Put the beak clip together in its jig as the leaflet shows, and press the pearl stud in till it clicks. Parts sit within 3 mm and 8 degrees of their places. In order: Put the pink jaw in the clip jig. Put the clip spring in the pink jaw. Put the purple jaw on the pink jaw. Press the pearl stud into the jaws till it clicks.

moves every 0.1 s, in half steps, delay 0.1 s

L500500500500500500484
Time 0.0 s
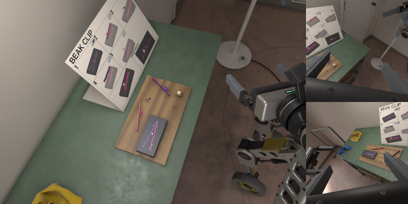C562 R562595375424539448460535585110e616630447 L550607325479543588597501523110e566649247

L490506506500502500500
L471516511498508500460
L441532523496516500466
L408550538494522498463
L402556540492522498500
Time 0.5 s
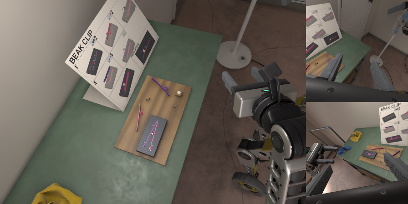C562 R562595375424539448460535585110e616630447 L540612329487545588599501514046e566649247

L419550530492518500500e493440480
L433542525494514502500e499414470
L439540525496514502500e495388478
L447532520496510502500e495394488
L470516507e496444498
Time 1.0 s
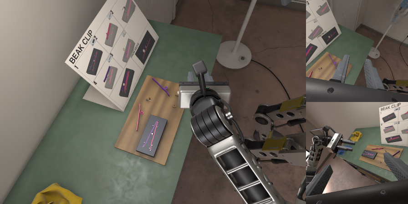C562 R562595375424539448460535585110e616629447 L520625336503551586600500497033e565629242

Le494500504
Le492526508
Le489536512
Le487546517
Le485552523
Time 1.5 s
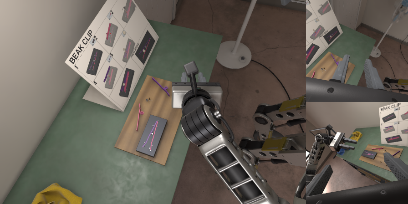C562 R562595375424539448460535585110e616630447 L517626337502551586600501497033e563627243

Le485550525
Le485546527
L476522505496504500497e474544541
L431562513490508502500e459534558
L401592520484510501500e449526576
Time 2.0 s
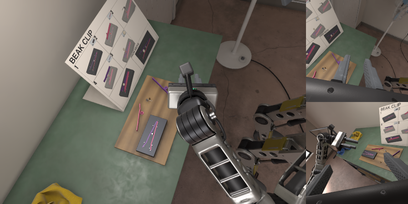C562 R562595374424539448460535585110e616630447 L513629337504553585600501495030e558640251

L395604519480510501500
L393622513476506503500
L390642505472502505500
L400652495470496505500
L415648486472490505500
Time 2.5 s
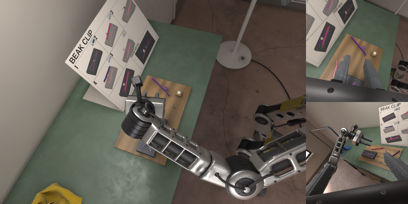C562 R562595375424539448460535585110e616630447 L484662340509570571599499488030e544645273

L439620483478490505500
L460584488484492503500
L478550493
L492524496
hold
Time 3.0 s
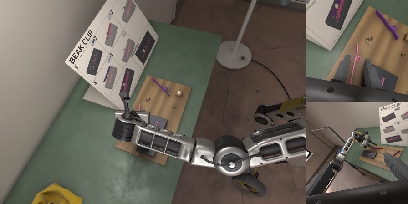C562 R562595375424539448460535585110e616630447 L472687338504580560600500494030e540645287

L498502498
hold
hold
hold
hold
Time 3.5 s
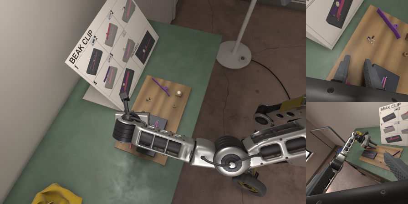C562 R562595375424539448460535585110e616630447 L472687337504580560600500494030e540645287

L500492498498500500500
L498484492496500500500
L491482470488500501500
L485488443478500503500
L479496425472500503500
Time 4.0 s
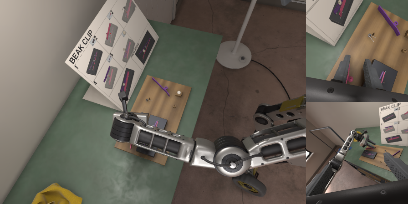C562 R562595375424539448460535585110e616630447 L471684333503584555600500494030e539643286

L480504421470502501500
L485510441478502501500
L491516468486500501500
L497518488
L500514498
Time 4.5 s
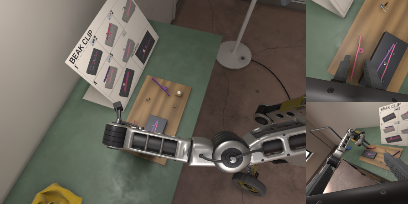C562 R562595375424539448460535585110e616630447 L467687317503593537600500494030e537637287

L500508500
hold
hold
hold
L500506500500500500485
L500512502500500500482
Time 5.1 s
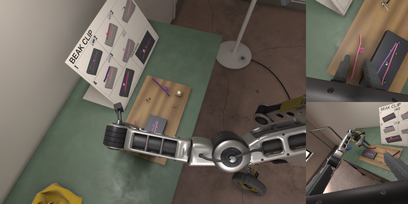C562 R562595375424539448460535585110e616630447 L467688317502593537600500493030e537637287

L500520502
L498524500
L498522498
L500516500
hold
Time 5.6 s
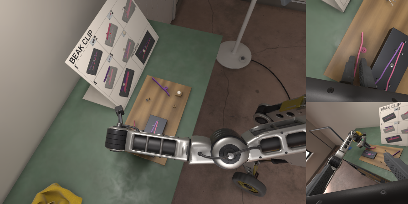C562 R562595375424539448460535585110e616630447 L467693317503593537600500493012e537638289

L500502500
L500500500500500500488
hold
L500500500
hold
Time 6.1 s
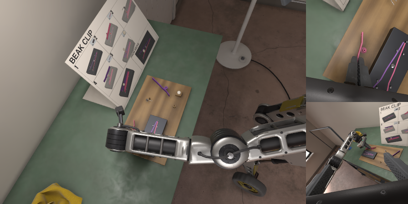C562 R562595375424539448460535585110e616630447 L467694318503593537600500493002e537638290

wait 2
L500484500
L500470500
L502460498500496500500
L504460498502490500500
L506476494502480500500
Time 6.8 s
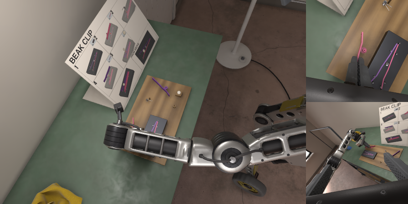C562 R562595375424539448460535585110e616630447 L467687317501593537600500496002e538637287

L512492493500468500500
L518498491500454500500e531532433
L524498491502440500500
L528500491500426500500
L532500491500414498500
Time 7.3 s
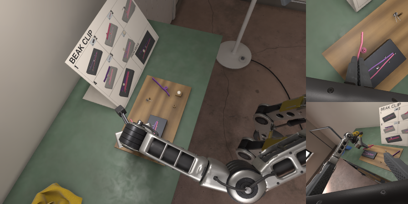C562 R562595375424539448460535585110e616630447 L472685315485593534593501538002e545643271

L534500496502410498500
L534500500502408500500
L532500501500406500500
L530500503502404498500
L526500507502402498500
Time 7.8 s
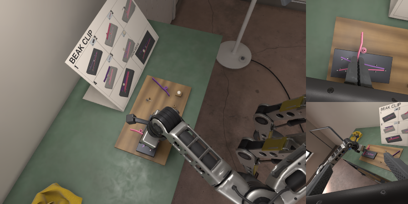C562 R562595375424539448460535585110e616630447 L481685314464593511531501595002e552643258

L524500509500402500500
L520500509500402500500
L516502509500404498500e475520565
L512502509500406498500e469494561
L508500508500410500500e468474551
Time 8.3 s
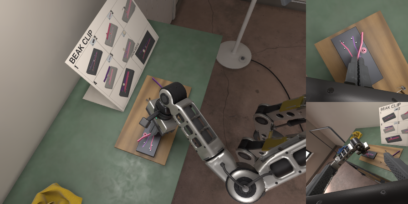C562 R562595375424539448460535585110e616630447 L487685317470593479443500582002e547649271

L504498506500420500500e470466543
L502500504500432500500e476470537
L502500504500448500500e485476527
L500500502500462500500e489480520
L500504500500476500500
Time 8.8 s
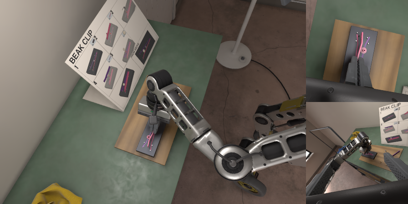C562 R562595375424539448460535585110e616630447 L487685318488593465405500531002e540642282

L500510500500486500500
L500514500e500498500
L498512500
hold
L500502500
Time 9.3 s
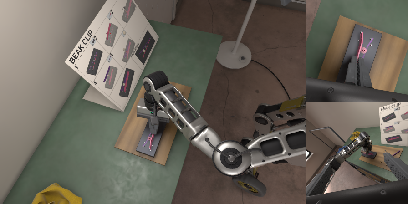C562 R562595375424539448460535585110e616630447 L487688318492593464403500522002e539641284

hold
hold
L500500500502500502500
L502502498
L502502496500498500500
L500502498500498500500
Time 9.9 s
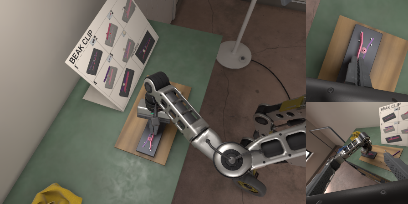C562 R562595375424539448460535585110e616630447 L488688318491593464403499522002e539641283

L500504500
L500508500
L500508500
L500508500
hold
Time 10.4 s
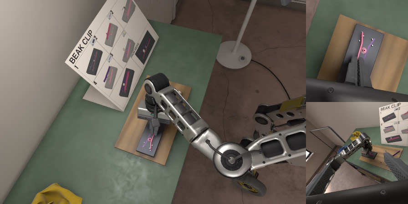C562 R562595375424539448460535585110e616630447 L487690318491593464402499522002e540641283

hold
hold
L500500500500500500510
hold
hold
hold
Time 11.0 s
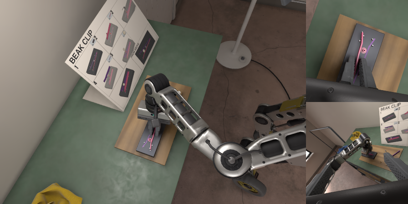C562 R562595375424539448460535585110e616630447 L488690318491593464402499522012e540642283

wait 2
L500488500
L500472502500502500503
L498464510502510500500
L493466522502524500505
L488480543504548498500
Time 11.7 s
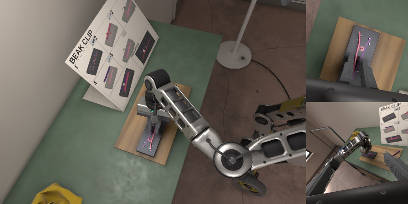C562 R562595375424539448460535585110e616630447 L487684319489593465404499527020e539640283

L481494567506572496505
L478500581506586494500
L478502587506592492500
L478500589504594492500
L480500585504590492500
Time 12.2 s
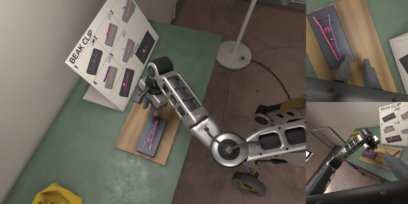C562 R562595375424539448460535585110e616630447 L481683339475596485447500585025e537638288

L483504571502576494500
L488510551500556496500
L495520530500530498500
L498528510502510500500
L500530502502502500500
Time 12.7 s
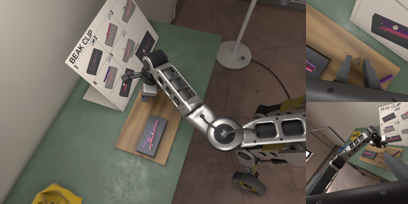C562 R562595375424539448460535585110e616630447 L478686354475597499497500600025e536637298

L500522500
L500512500
hold
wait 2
L500504500
L500510498498498498500
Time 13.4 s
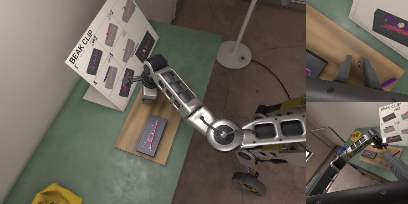C562 R562595375424539448460535585110e616630447 L478690354475597500497499600025e537639298

L500516498
L500518500
L500518500
L500516500
L500508496
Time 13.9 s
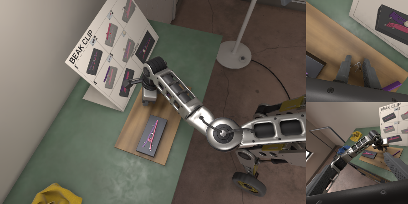C562 R562595375424539448460535585110e616630447 L478694353476597499496500600025e537641299

L500502490
L501500484
L499500482
L499500484
L501500484
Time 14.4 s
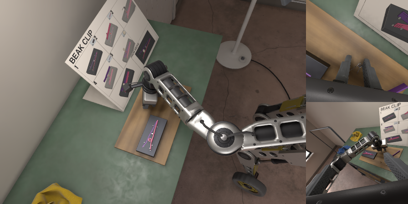C562 R562595375424539448460535585110e616630447 L478695350476597499496500600025e537641296

L501498488
L500496494500500502500
L500488500500506506500
L500478504499516514500
L500474508503534530500
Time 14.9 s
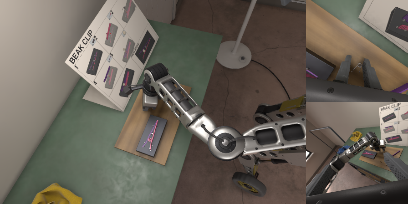C562 R562595375424539448460535585110e616630447 L478694348474597499498500600025e538641292

L502476510508550542500
L504486510510550543500
L504494510511540533500
L502498508507522516500
hold
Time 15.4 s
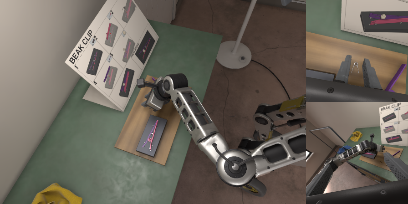C562 R562595374424539448460535585110e616630447 L478689351447583520536500593025e542641276

L500500500500502502500
hold
hold
L500504500500502496493
L500510500500506494492
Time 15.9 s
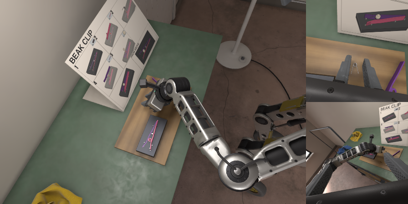C562 R562595375424539448460535585110e616630447 L478688351446581523539501592025e542641275

L498516500500510496500
L498520500498510496500
L500518500
L502514500
L500508500
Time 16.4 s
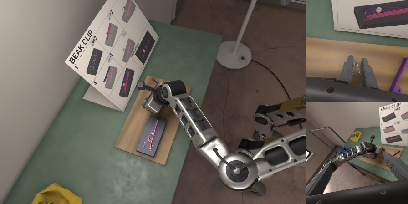C562 R562595375424539448460535585110e616630447 L478692351451583526545500589017e542642275

hold
hold
L500500500500500500483
hold
hold
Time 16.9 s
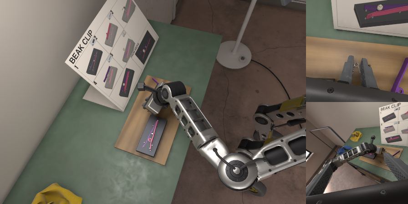C562 R562595375424539448460535585110e616630447 L478694351451583526545500589008e542642275

hold
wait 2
L500484500
L500466500
L500452496500504500500
L500450490500512500500
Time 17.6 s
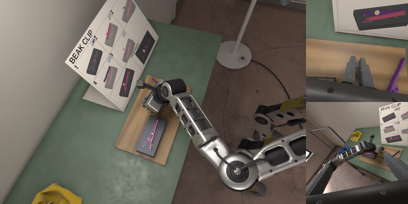C562 R562595375424539448460535585110e616630447 L478689351451583526546500589008e542641275

L503466478500530500500
L506486464500548500500
L506498454500562498500
L506500450500568498500
L506500448502570500500
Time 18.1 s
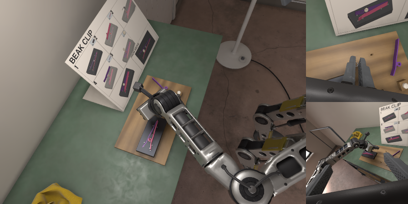C562 R562595374424539448460535585110e616630447 L479683342465583543577499564008e545636265

L508500446502574500500
L511500442500576500500
L511502440500580500500
L511502434500588500500
L511500434500586502500
